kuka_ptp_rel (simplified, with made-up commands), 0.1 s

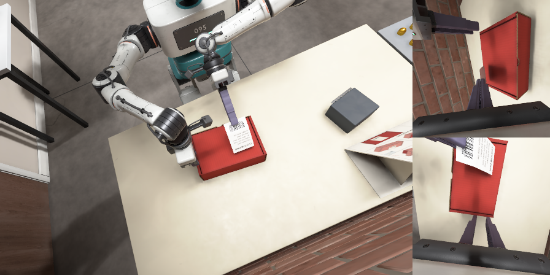R joints 109 24 -94 57 103 -103 -51, 577 -203 966, 0 0 -100, 100 -9 0, 27. L joints 122 9 -101 109 64 -83 13, 524 -31 1001, 82 -3 -58, -58 2 -82, 0. Torso joints 232. Base. Camera 856 -135 1673, -43 0 -91, 35 92 -17

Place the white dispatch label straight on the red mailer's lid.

R: PTP_REL {A1 -0.11, A2 0.03, A3 -0.03, A4 0.17, A5 -0.04, A6 0.13, A7 0.11}
L: PTP_REL {A1 -0.51, A2 -3.47, A3 0.41, A4 -3.89, A5 0.24, A6 0.80, A7 -1.04}
L: GRIP(0.0)
SET_torso({t1 1.4})
